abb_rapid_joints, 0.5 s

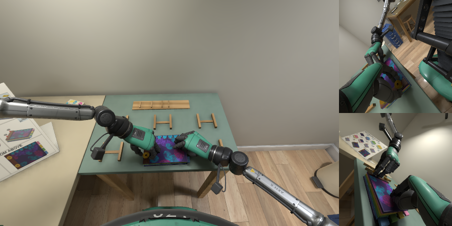R joints -7 42 -33 111 -65 19 88, 360 -33 37, 35 55 -75, 38 65 66, 0, tips 14 49 121, 23 53 126, 3 53 126, -13 47 122, -27 49 109. L joints 94 51 -126 115 108 -31 -54, 324 88 50, 0 1 -100, 13 99 1, 26, tips 15 -26 125, 24 -67 126, 7 -67 126, -10 -41 65, -21 -39 59. Torso joints 333. Base. Head 0 48. Camera 95 0 566, 64 0 -77, 0 -100 0
T_ROB_R: MoveAbsJ [-6.6,42.0,-33.2,110.7,-64.7,18.8,88.2], vmax, fine, tool0;
T_ROB_R: g_MoveTo 0.0;
T_ROB_R: Set_thumb [14.1,49.3,121.2];
T_ROB_R: Set_index [22.7,53.0,126.5];
T_ROB_R: Set_middle [3.4,52.5,126.5];
T_ROB_R: Set_ring [-12.7,46.9,121.6];
T_ROB_R: Set_little [-27.4,48.9,109.3];
T_ROB_L: MoveAbsJ [93.8,51.0,-125.6,115.4,108.4,-30.6,-53.9], vmax, fine, tool0;
T_ROB_L: g_MoveTo 25.7;
T_ROB_L: Set_thumb [15.1,-26.4,125.0];
T_ROB_L: Set_index [24.0,-66.8,125.7];
T_ROB_L: Set_middle [6.7,-67.5,125.9];
T_ROB_L: Set_ring [-9.8,-40.5,65.1];
T_ROB_L: Set_little [-21.4,-39.4,58.5];
Set_torso [333.3];
Set_base [0.0,0.0,0.0];
Set_head [-0.1,47.8];

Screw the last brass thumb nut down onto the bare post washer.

T_ROB_R: MoveAbsJ [-5.9,41.7,-34.1,109.2,-65.2,18.9,88.6], vmax, fine, tool0;
T_ROB_R: Set_thumb [15.9,48.1,122.4];
T_ROB_R: Set_index [20.9,44.2,123.5];
T_ROB_R: Set_middle [4.1,46.3,124.3];
T_ROB_R: Set_little [-27.4,48.8,109.3];
T_ROB_L: MoveAbsJ [85.4,59.4,-120.0,126.9,50.4,-28.6,20.1], vmax, fine, tool0;
T_ROB_L: Set_thumb [15.0,-26.6,125.0];
T_ROB_L: Set_index [23.2,-66.5,125.6];
T_ROB_L: Set_middle [6.6,-66.7,125.9];
T_ROB_L: Set_ring [-9.8,-40.5,65.4];
T_ROB_L: Set_little [-21.4,-39.2,59.9];
Set_base [0.0,0.1,0.0];
Set_head [-0.3,47.7];
